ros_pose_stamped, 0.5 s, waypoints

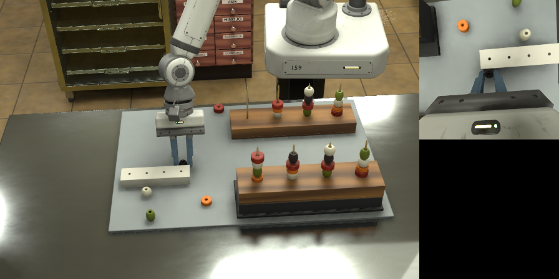R 578 -328 927, 37 4 -93, 10 -99 0, 21. Camera 1651 -162 1930, -75 -7 -65, -6 100 -4
pose: {position: {x: 0.5777, y: -0.3278, z: 0.9266}, orientation: {x: -0.980, y: -0.049, z: -0.191, w: 0.011}}
gripper: {position: 0.0211}

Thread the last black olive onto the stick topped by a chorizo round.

pose: {position: {x: 0.5769, y: -0.3269, z: 0.9344}, orientation: {x: -0.980, y: -0.049, z: -0.191, w: 0.011}}
gripper: {position: 0.0165}
